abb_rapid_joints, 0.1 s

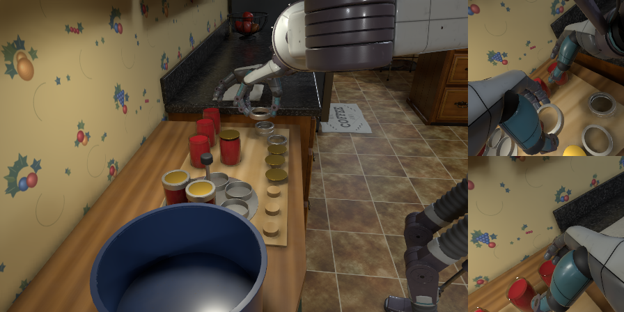R joints 85 34 -82 109 13 -57 136, 781 84 148, 35 73 -58, 90 -43 0, 78, tips 21 9 153, 30 107 154, 6 107 154. L joints 118 54 -108 127 47 -72 87, 638 157 150, 0 0 -100, -100 -4 0, 59, tips 22 -18 153, 34 -99 154, 9 -97 154. Torso joints 496. Base. Camera 312 1083 551, 36 -79 -50, -92 -40 -4
T_ROB_R: MoveAbsJ [85.5,34.2,-81.8,108.6,12.6,-56.7,135.5], vmax, fine, tool0;
T_ROB_R: g_MoveTo 77.6;
T_ROB_R: Set_thumb [21.3,9.0,153.2];
T_ROB_R: Set_index [30.3,106.8,154.5];
T_ROB_R: Set_middle [5.7,107.2,154.5];
T_ROB_L: MoveAbsJ [117.7,53.5,-108.1,127.2,47.4,-71.6,86.6], vmax, fine, tool0;
T_ROB_L: g_MoveTo 59.2;
T_ROB_L: Set_thumb [21.7,-18.3,153.1];
T_ROB_L: Set_index [33.7,-98.6,154.4];
T_ROB_L: Set_middle [8.9,-97.2,154.4];
Set_torso [495.7];
Set_base [0.0,0.0,0.0];

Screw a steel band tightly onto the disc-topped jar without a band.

T_ROB_R: MoveAbsJ [84.5,32.0,-82.3,110.4,10.4,-60.4,137.1], vmax, fine, tool0;
T_ROB_R: g_MoveTo 77.5;
T_ROB_R: Set_thumb [21.2,9.3,153.2];
T_ROB_R: Set_index [30.3,106.6,154.5];
T_ROB_R: Set_middle [5.7,107.1,154.5];
T_ROB_L: MoveAbsJ [120.2,58.2,-107.5,123.7,52.0,-68.0,78.3], vmax, fine, tool0;
T_ROB_L: g_MoveTo 44.2;
T_ROB_L: Set_thumb [22.6,-37.7,150.2];
T_ROB_L: Set_index [32.7,-88.9,153.4];
T_ROB_L: Set_middle [8.8,-86.4,152.3];
Set_base [0.0,0.1,0.0];
